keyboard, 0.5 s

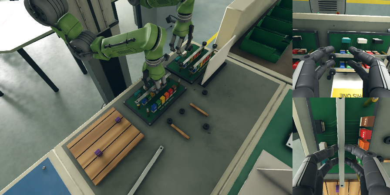R -4 560 445, -1 100 -1, 73 0 -69, 7, tips 18 -11 146, 18 12 146, -18 12 146, -18 -12 145. L 133 506 637, 0 100 0, 69 0 73, 32, tips 18 24 147, 18 -24 147, -18 -24 147, -18 24 147. Base. Camera 1492, -6 82 57, 100 7 0

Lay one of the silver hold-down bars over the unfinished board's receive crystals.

R> d1 f12 x7 L> x1
